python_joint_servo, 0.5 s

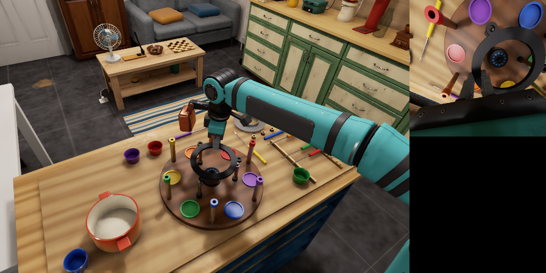R joints -9 3 93 0 83 -34, 683 100 139, 1 0 -100, -69 73 -1, 17. Camera 223 486 726, 59 -43 -68, -57 -82 3
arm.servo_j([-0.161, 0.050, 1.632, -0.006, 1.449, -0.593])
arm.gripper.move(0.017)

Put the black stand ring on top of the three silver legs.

arm.servo_j([-0.149, 0.055, 1.633, 0.033, 1.461, -0.569])
arm.gripper.move(0.000)
